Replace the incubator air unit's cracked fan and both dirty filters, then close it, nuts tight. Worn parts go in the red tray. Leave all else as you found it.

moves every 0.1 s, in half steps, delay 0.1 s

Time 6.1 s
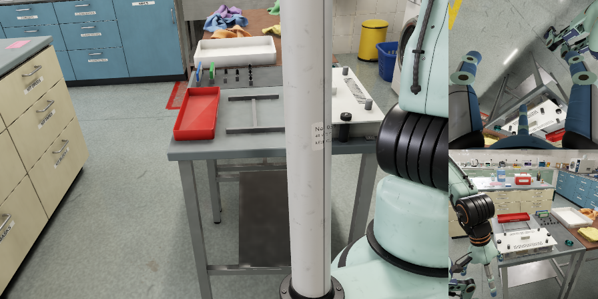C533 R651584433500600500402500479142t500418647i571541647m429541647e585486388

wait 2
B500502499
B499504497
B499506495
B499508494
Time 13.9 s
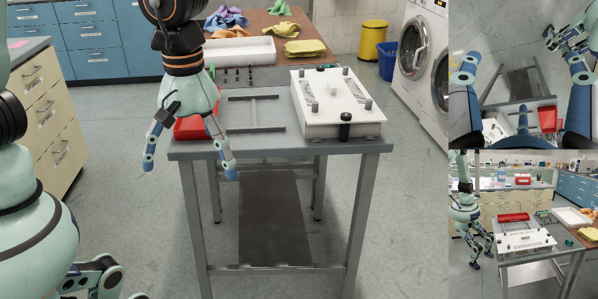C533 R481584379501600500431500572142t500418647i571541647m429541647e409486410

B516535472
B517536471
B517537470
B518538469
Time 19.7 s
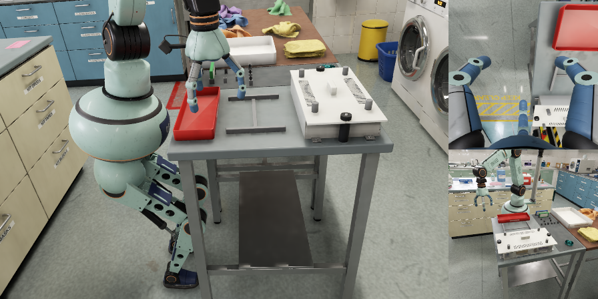C533 R492585440500600499568501574111t500435647i554531647m446531647e451489507

R570508513501602498500t500507500i490494500m510494500
R570508513501602498500t500508500i490494500m510494500
R568508512500604500500t500508500i490494500m510494500
R568508512500606500500t500508500i490494500m510494500
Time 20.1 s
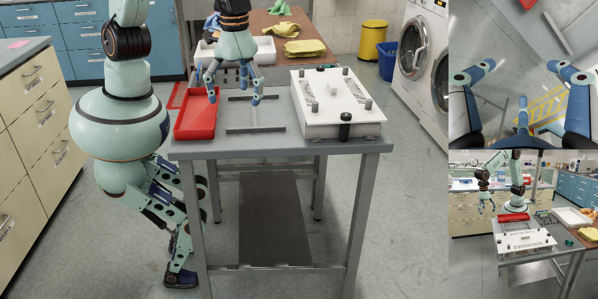C533 R508587443500600500600500505088t500443647i543525647m457525647e457492504

R568508512499602497500t500508500i489494500m511494500
R570508513499604497500t500508500i489494500m511494500
R568508512500602500500t500511500i489494500m511494500
R568508512500602500500t500512500i495497500m505497500
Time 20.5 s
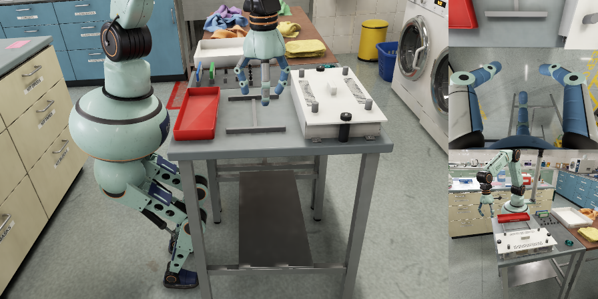C533 R525589446499600500567500425059t500455647i529517647m471517647e465497502

R568508512499602497500t500512500i495497500m505497500
R568508512499602497500t500512500
R568508512500602500500t500505498i492495497m509495497
R570508513500604500500t500516494i478487489m522487489
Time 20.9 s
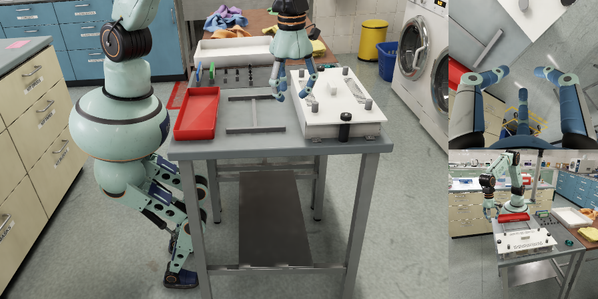C533 R538590449500600500505500400043t500468647i525514647m475514647e474504499

R568510512499604497500t500505499i495497498m505497498
R568512512499602497500t500511497i490494495m510494495
R568514512500604500500t500495504i513508506m487508506
R568518512500604500500t500495503
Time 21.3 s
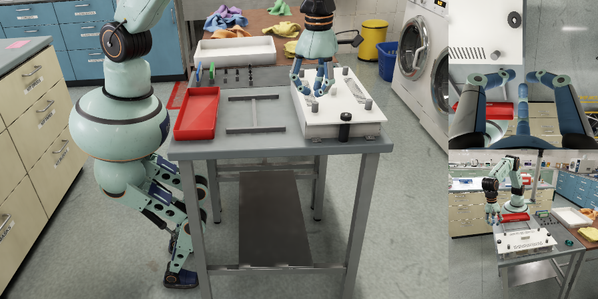C533 R553593452500600500432500426017t500478644i512507642m488507642e483513497

R564520511498602499500
R562524510498602499500
R558526511499598497500m498501500
R544524508499576497500
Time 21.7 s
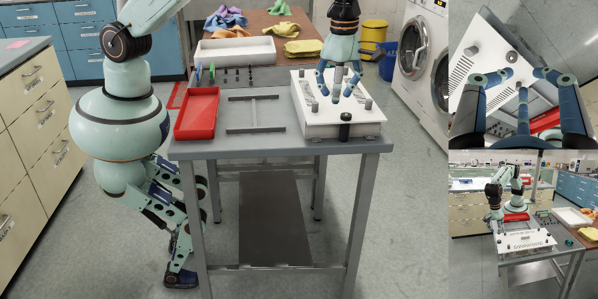C533 R568598455500600500400500503040t500472647i524514647m476514647e492526495

R530516506500550500500
R514508503500526500500
hold
hold
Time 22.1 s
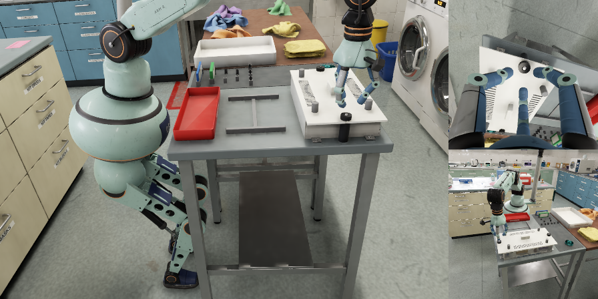C533 R572601456500600500404500527040t500472647i524514647m476514646e495530495

hold
hold
hold
hold
R499508497
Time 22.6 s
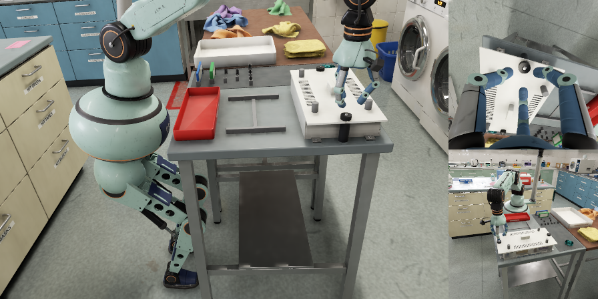C533 R572600456500600500404500527040t500472647i524514647m476514646e495530495

R499518497
R497526497500502500500
R497532497501502498500
R499532497
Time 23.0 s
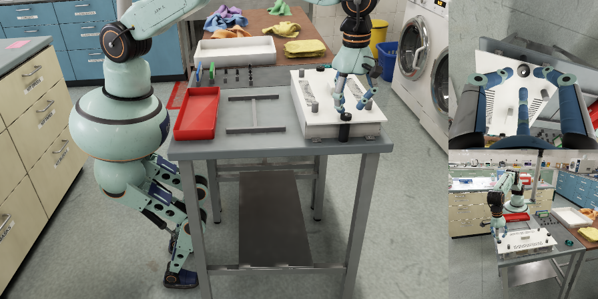C533 R572606455500600500404500528040t500472647i524514647m476514646e495531494

R501528498t500506500i495497500m504498500
R500524500
R499518502t500506500m504498500
R500510500t500506500i495497500m504497500
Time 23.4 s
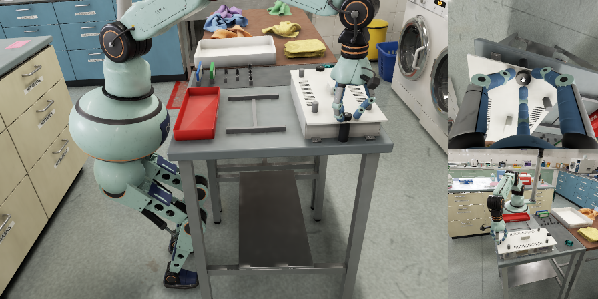C533 R572611455501600500404501528031t500478647i520512647m479512647e496532494

R500506500t500506500i495497500m504497500
Rt500506500m504497500
Rt500501500i495497500m504498500
Rt500504498i496497498m503498498
Rt500509496i489493495m510494495
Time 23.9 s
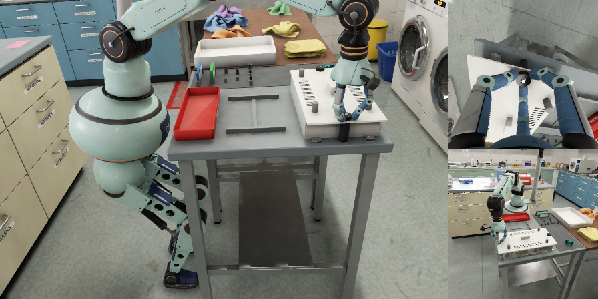C533 R572611455501600500404501528022t500481647i516510647m482510647e496532494

Rt500515493i484491491m516491491
Rt500516492i482490489m517490490
hold
Ri483490490
Rt500514493
R497502503
R495498503501496503500
R495498503501470503500
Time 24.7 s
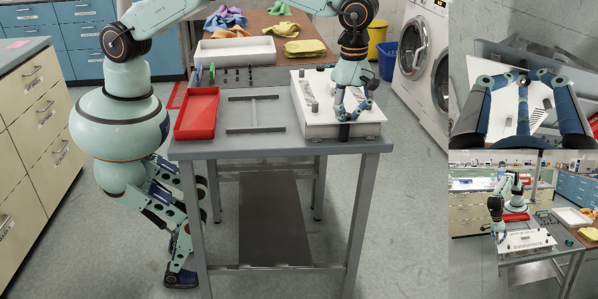C533 R572611455501600500404501526020t500482646i516508646m483509646e496532494

R496498501500442500500
R496498501500428500500
R496498501500424500500
R496498501502426501500i485492491m518493491
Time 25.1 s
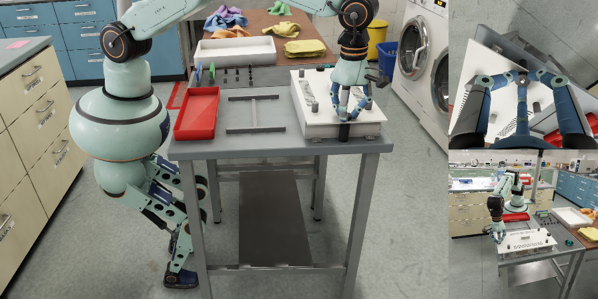C533 R572611455501600500401501484020t500482647i515508646m483508646e495531494

R496498501502426501500
R496498499500426500500
R496498499499432502500
R496498499499456502500
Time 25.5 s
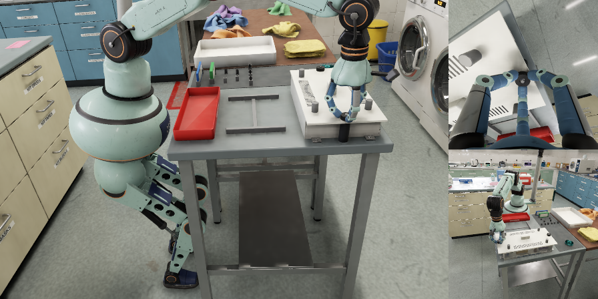C533 R572611455501600501424501435020t500482647i515508646m483508646e496532494

hold
hold
hold
R496498499500452500500t500514493i485492492m515493492
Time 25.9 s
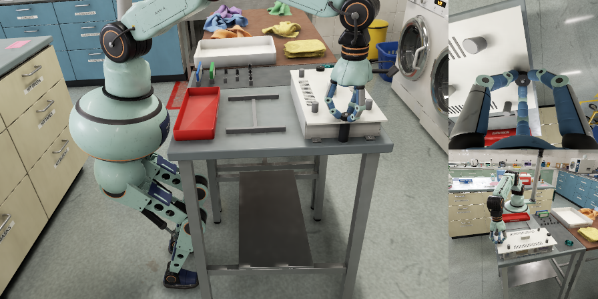C533 R572611455501600500433501426020t500482647i515508646m483508646e496532494

R497498501500404500500t500513494i486493493m514494493
R497498501500388500500i487493493
R498498499500388500500t500512495m513494494
R498498499500386500500i488493494m512494494
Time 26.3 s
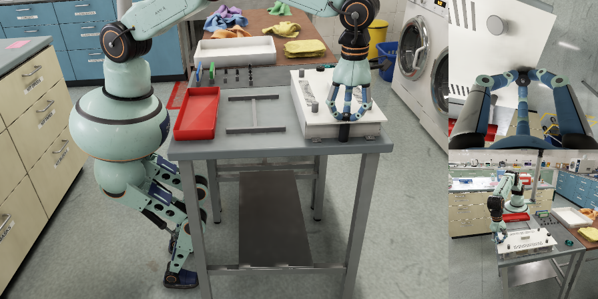C533 R572611455501600500493500400020t500482646i516509646m484509646e496532494

R498498499500386500500
R498498499500384500500
R499498497500386500500
R499498497500386500500t500511495i488494494m512494494
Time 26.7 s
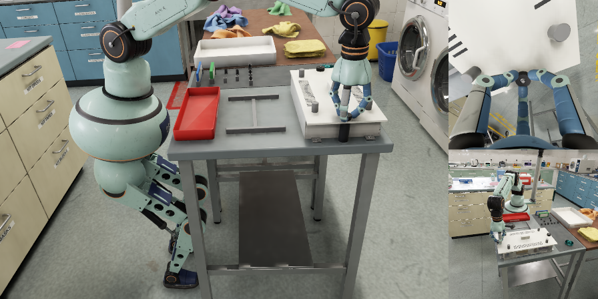C533 R572611455500600500579500439020t500482647i516509646m483509646e496532494

R499498497500388500500
R499498497500388500500
R499498497501386498500
R501498498501386498500
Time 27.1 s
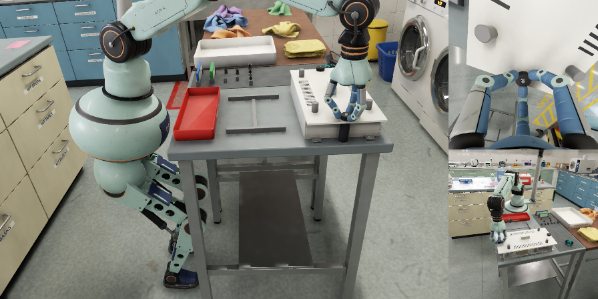C533 R572611455501600501598499519020t500483647i515509646m483509646e496532494

R501498498500388500500
R501498498498388499500
R501498498500388500500
R503498499500384500500
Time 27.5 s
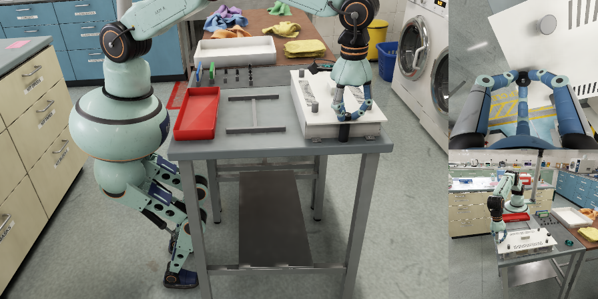C533 R572611455500600500551500586020t500483646i515509646m483509646e496532494

R503498499501386498500
R502498501501386498500
R502498501500390500500
R502498501500388500500
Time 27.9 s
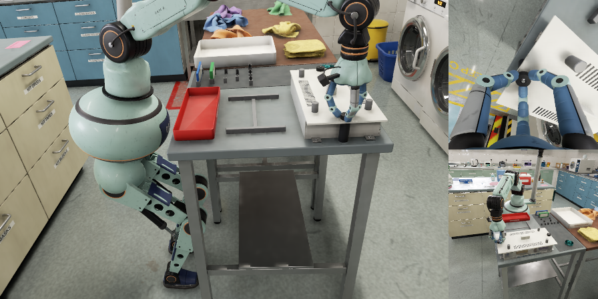C533 R572611455500600500467500594020t500483646i515509646m483509646e496532494

R502498501501396498500
R501498503501434498500
R499498502
hold
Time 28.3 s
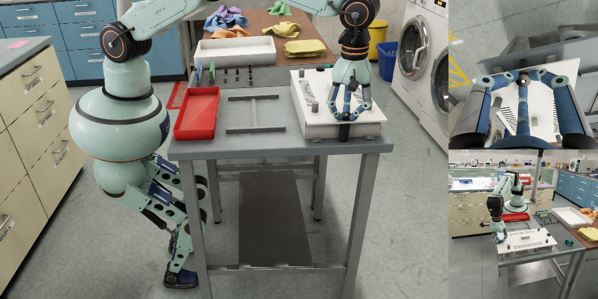C533 R572611455500600501426500567020t500483646i516509646m483509646e496532494

R499498502500500500500
hold
Rt500508497i491494496m509495496
R499498502500504500500t500503499i497498499m503498499
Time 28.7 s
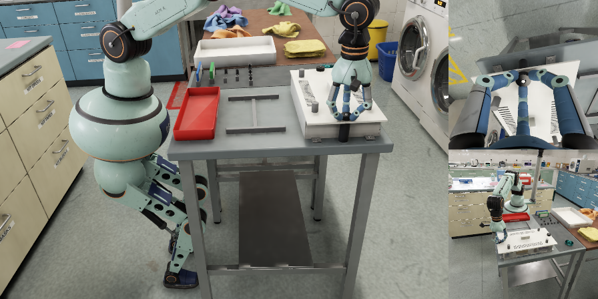C533 R572611455500600500425500567021t500483647i516509646m483509646e496532494

Rt500499500i501501500m499501500
R501498503500504500500t500497500i503502500m497502500
R502498501500514500500t500495500i504503500m496503500
R500500500500552500500t500493499i505503499m495503500
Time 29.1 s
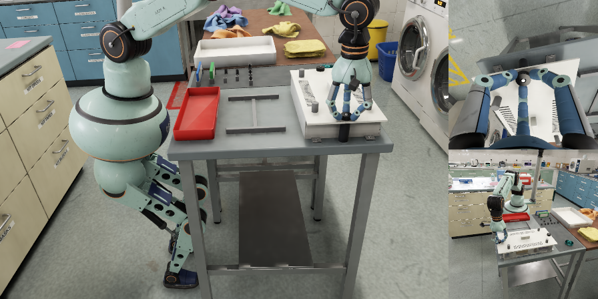C533 R572610455501600500430500571027t500479647i519511647m480511646e496532494

R498500499500594500500t500495499m498502500
R500500500500614500500t500498500i502501500m499501500
R500500500499618502500
R500500500499618502500
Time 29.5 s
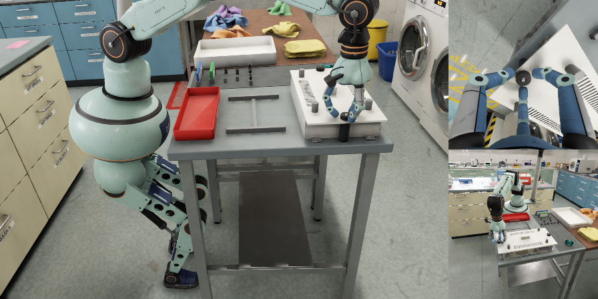C533 R572610455500600500512500599035t500475647i522513647m478513646e496532494

R500500500500618500500
R500500500500616500500
R500500500500616500500
R500500500500618500500
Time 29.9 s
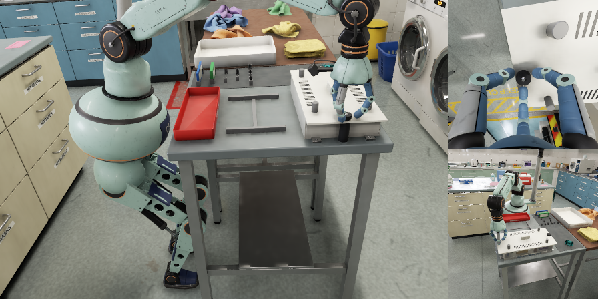C533 R572610455501600500585499553035t500475647i522513647m478513646e496532494

R500500500500618500500
R500500500502616501500
R500500500502618501500
R500500500500616500500
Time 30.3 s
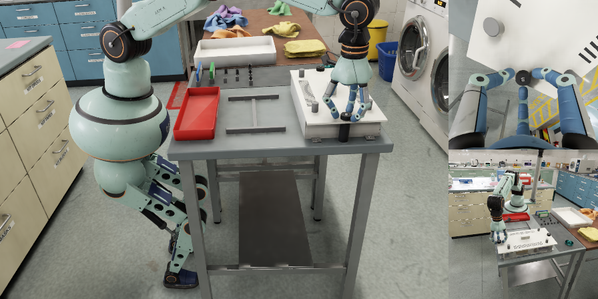C533 R572610455501600501598500478035t500475647i522513647m478513646e496532494

R500500500499616502500
R500500500500618500500
R500502500500616500500
R498500499500620500500
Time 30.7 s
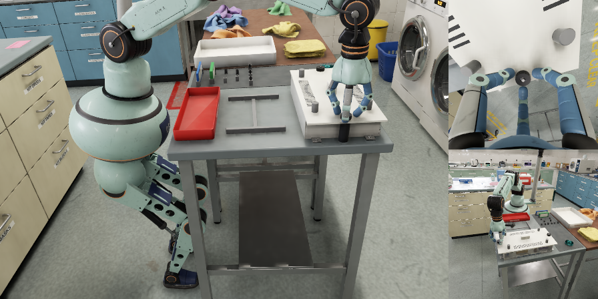C533 R572610455501600500544500410035t500475647i522513647m478513646e496532494

R500500500500618500500
R500500500500616500500
R500500500499616502500
R500500500499618502500
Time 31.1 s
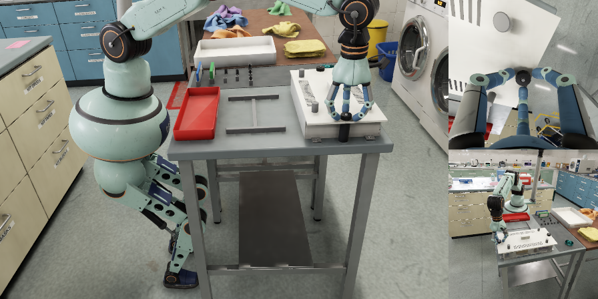C533 R572610455500600500458500409035t500475647i522513647m478513646e496532494

R500500500500618500500
R500500500500616500500
R500500500500618500500t500506500i496497500m504498500
R500500500500616500500
